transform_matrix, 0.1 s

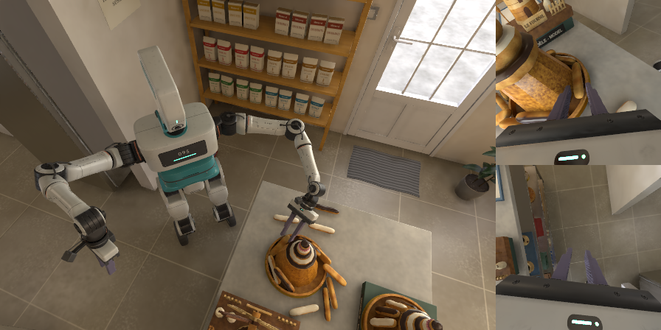R 503 -364 314, 13 -22 -97, -87 -50 0, 32. L 568 312 53, 32 -63 -70, -93 -33 -13, 37. Base. Camera 931 -24 1276, -53 22 -82, 39 92 -1
right matrix: 0.482 -0.867 0.129 0.503 -0.838 -0.499 -0.222 -0.364 0.257 -0.001 -0.966 0.314; gripper: 0.032
left matrix: 0.148 -0.935 0.322 0.568 -0.699 -0.329 -0.634 0.312 0.699 -0.132 -0.703 0.053; gripper: 0.037
base: 0.000 0.000 0.000

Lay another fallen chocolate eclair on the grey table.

left matrix: 0.149 -0.935 0.323 0.569 -0.700 -0.330 -0.633 0.311 0.699 -0.132 -0.703 0.050; gripper: 0.033
